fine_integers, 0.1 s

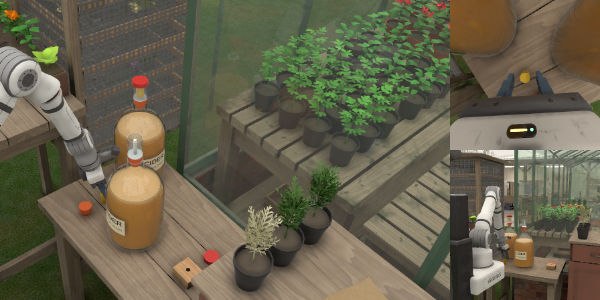R 570 150 62, 29 -7 -95, -24 -97 0, 46. Camera 85 -1003 1369, 48 57 -67, 82 -56 11
56996,14961,6240,30470,-3754,4667,4555

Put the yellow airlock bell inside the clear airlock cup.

57024,15008,5546,30477,-3751,4684,2155
